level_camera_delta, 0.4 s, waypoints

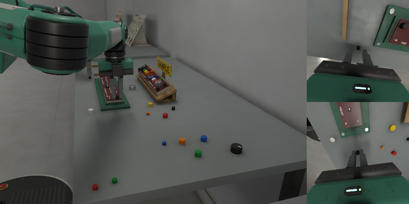R -125 301 820, 0 100 0, 96 0 27, 12. L -332 341 1275, 0 100 1, 28 1 -96, 31. Base. Camera 1179, 0 37 93, 100 0 0

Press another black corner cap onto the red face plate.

R461499573501500501488 L500500500499500500500 B500500500
